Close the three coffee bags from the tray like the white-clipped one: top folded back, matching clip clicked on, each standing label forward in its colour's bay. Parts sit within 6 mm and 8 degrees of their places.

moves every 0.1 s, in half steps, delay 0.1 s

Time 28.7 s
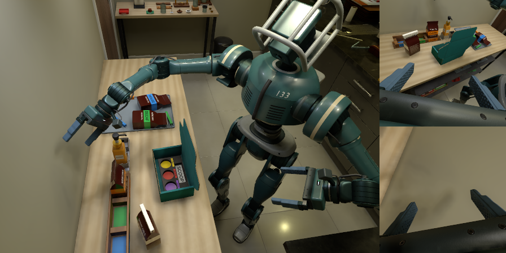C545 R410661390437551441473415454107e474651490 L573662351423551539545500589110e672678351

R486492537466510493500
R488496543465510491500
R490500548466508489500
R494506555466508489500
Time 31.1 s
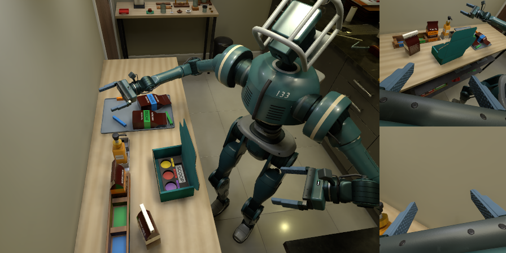C545 R414684473419502442444473578107e523689545 L573662351423551539545500589110e672678352

R548552548492522471500e582566476
R550552543495522473500e578558470
R552554537498522471500e573548466
R556554534501522470500e569538466
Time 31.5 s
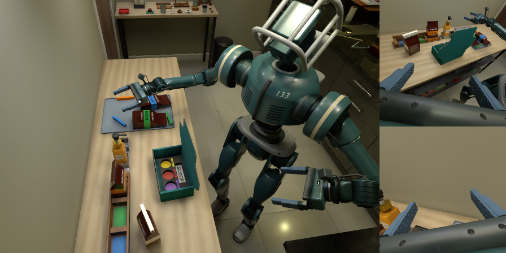C545 R424696484412518456454488588107e541701539 L573662351423551539545500589110e672678351

R558554533501522470500e563530469
R559554531503520471500
R559556531503520469500
R559554531503520469500
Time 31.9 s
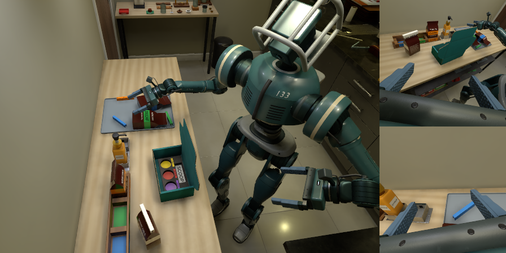C545 R438708491412539471467495594107e554707533 L573662351423551539545500589110e672678351

R557552530502520473500
R552548526501518475500
R543538523502514479500
R532528517502510484500
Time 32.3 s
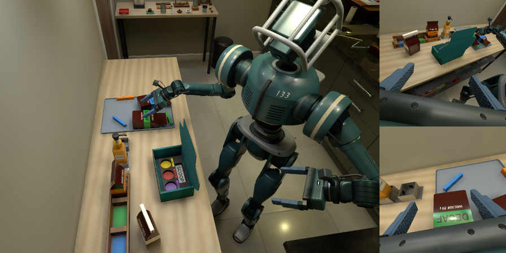C545 R450719498419556484481500598107e564708529 L573662351423551539545500589110e672678351

R518516509502506490500
R506506502
hold
hold
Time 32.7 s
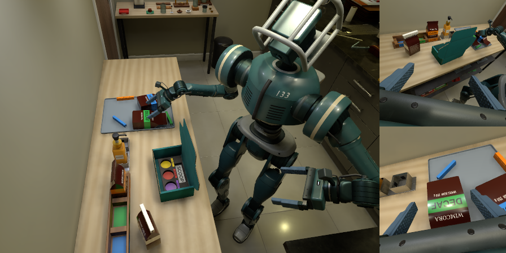C545 R453722499422561488484500599107e565708528 L573662351423551539545500589110e672678351

R487514499e490500503
R477530500500502500500e482506497
R475540499e485510490
R479544498
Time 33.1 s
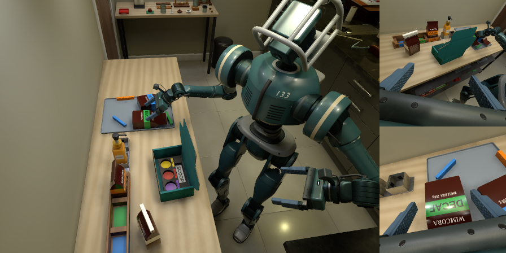C545 R448729499422561489485500599107e562710527 L573662351423551539545500589110e672678351

R489546500
R498546499
R501542498
R500536500
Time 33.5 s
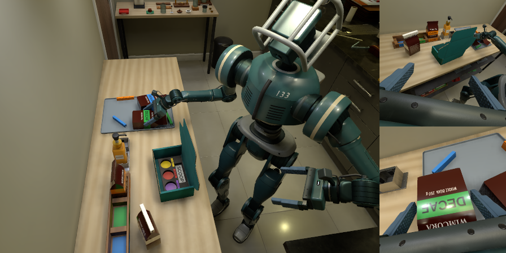C545 R448738499422561489485500599107e563711524 L573662351423551539545500589110e672678351

R500522500
hold
hold
R502500501500500500496
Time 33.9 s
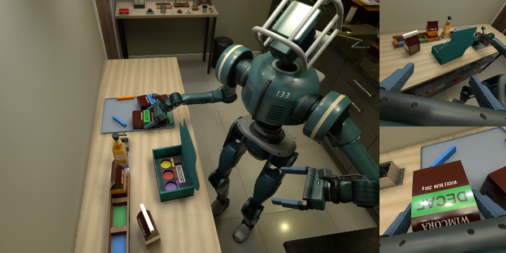C545 R447741499422561489485500599107e563711524 L573662351423551539545500589110e672678351

hold
R500500500500500500496
hold
R500500500500500500496
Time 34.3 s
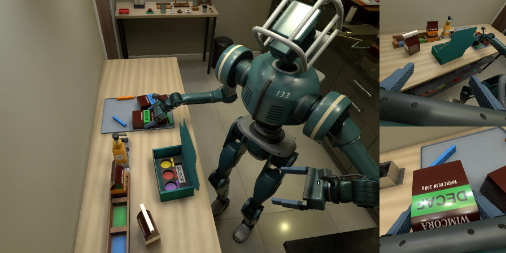C545 R448741499422561489485500599099e563711524 L573662351423551539545500589110e672678351

hold
R500500500500500500496
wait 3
R500474500
R497446501
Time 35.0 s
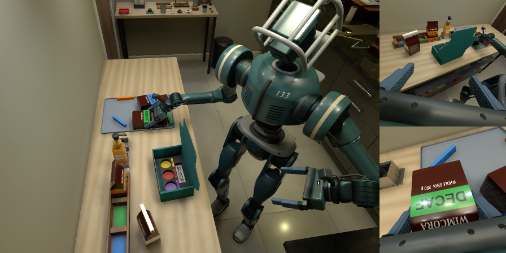C545 R448739499422562489485500599095e563711524 L573662351423551539545500589110e672678351

R490426505504496500500
R483420506513490501500
R473436509520482503500e450472554
R465458512525478503500e446464557
